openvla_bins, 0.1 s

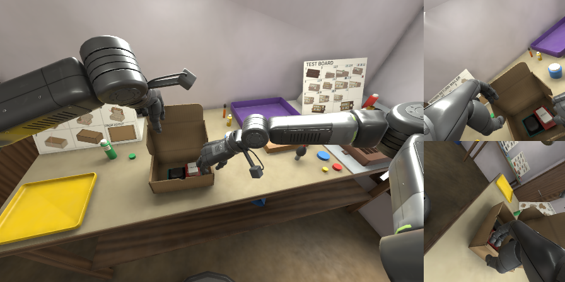R 0 95 567, -6 50 86, -99 11 -13, 25, tips 15 26 125, 24 66 126, 6 66 125, -10 40 66, -22 39 59. L -148 -52 449, -3 65 76, 18 75 -63, 36, tips 15 -21 124, 24 -73 125, 6 -72 125, -10 -40 66, -22 -39 59. Base. Camera 539, 2 -72 -69

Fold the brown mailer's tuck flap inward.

128 129 130 128 128 127 37 128 128 128 128 127 128 128 128 128 128 128 127 128 128 128 128 128 128 128 128 128 97 128 128 128 128 128 128 128 128 128 128 128 128 128 128 128 128 128 128
